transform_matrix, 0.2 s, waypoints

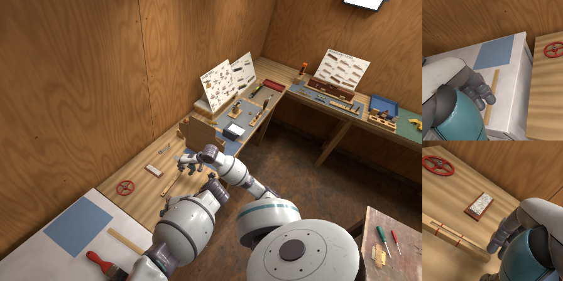R 364 -671 79, 6 1 -100, 86 -51 5, 34, tips 21 31 153, 30 85 155, 6 85 154. L 382 -281 311, -1 -2 -100, -100 3 1, 72, tips 22 -12 153, 30 -104 155, 6 -104 154. Base. Camera 370 128 1191, -11 -69 -72, -99 5 11
right matrix: 0.505 0.861 0.059 0.364 0.862 -0.506 0.008 -0.671 0.037 0.047 -0.998 0.079; gripper: 0.034; thumb: 0.021 0.031 0.153; index: 0.030 0.085 0.155; middle: 0.006 0.085 0.154
left matrix: -0.026 -1.000 -0.012 0.382 -0.999 0.026 -0.023 -0.281 0.024 0.012 -1.000 0.311; gripper: 0.072; thumb: 0.022 -0.012 0.153; index: 0.030 -0.104 0.155; middle: 0.006 -0.104 0.154
base: 0.000 0.000 0.000

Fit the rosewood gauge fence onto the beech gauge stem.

right matrix: 0.505 0.862 0.050 0.372 0.862 -0.506 0.006 -0.670 0.030 0.040 -0.999 0.077; thumb: 0.021 0.030 0.153; index: 0.030 0.086 0.155; middle: 0.006 0.086 0.154
left matrix: -0.053 -0.998 -0.021 0.378 -0.997 0.054 -0.062 -0.307 0.063 0.017 -0.998 0.251; middle: 0.006 -0.105 0.154
